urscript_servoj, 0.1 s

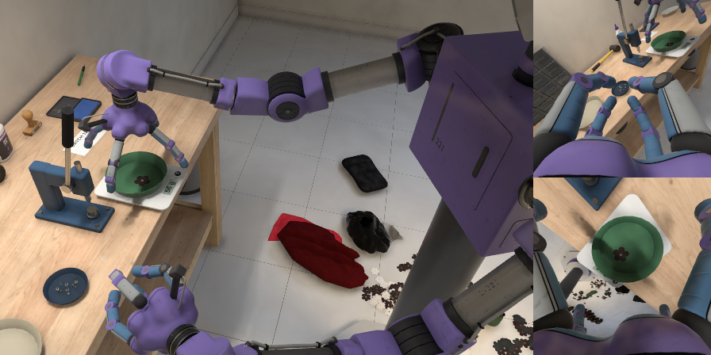R joints 63 11 42 55 -133 157, 772 -388 110, 1 1 -100, -44 -90 -2, 195, tips 0 -137 160, 136 0 163, 0 138 162, -138 0 162. L joints 34 4 76 -134 81 -155, 791 69 190, 49 -84 -23, -77 -54 33, 38, tips 0 29 179, 29 0 179, 0 -29 178, -28 0 179. Camera 681 626 1007, -19 -69 -70, -97 22 4
servoj([1.1011, 0.1945, 0.7377, 0.9604, -2.3184, 2.7394]) # right
rq_move(0) # right
set_thumb([0.000, -0.137, 0.160]) # right
set_index([0.136, 0.000, 0.163]) # right
set_middle([0.000, 0.138, 0.162]) # right
set_ring([-0.138, 0.000, 0.162]) # right
servoj([0.5948, 0.0698, 1.3248, -2.3362, 1.4159, -2.7043]) # left
rq_move(206) # left
set_thumb([0.000, 0.029, 0.179]) # left
set_index([0.029, 0.000, 0.179]) # left
set_middle([0.000, -0.029, 0.178]) # left
set_ring([-0.028, 0.000, 0.179]) # left

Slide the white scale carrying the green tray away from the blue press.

servoj([1.0990, 0.1951, 0.7377, 0.9586, -2.3151, 2.7366]) # right
set_thumb([0.000, -0.134, 0.161]) # right
set_index([0.134, 0.000, 0.163]) # right
set_middle([0.000, 0.135, 0.163]) # right
set_ring([-0.135, 0.000, 0.163]) # right
set_ring([-0.029, 0.000, 0.179]) # left
